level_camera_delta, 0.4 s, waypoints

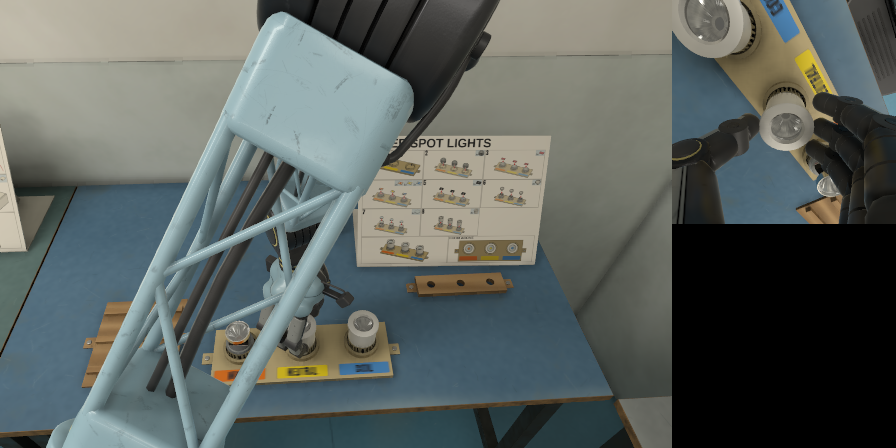R -49 785 488, 1 100 -2, -53 -1 -85, 56, tips 0 -38 175, 30 38 177, 0 41 178, -30 38 178. Base. Camera 873, 2 72 69, 100 -2 0

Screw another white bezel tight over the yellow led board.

R502500498500604500483t500510499i500493499m500490499r500493500 B500500500
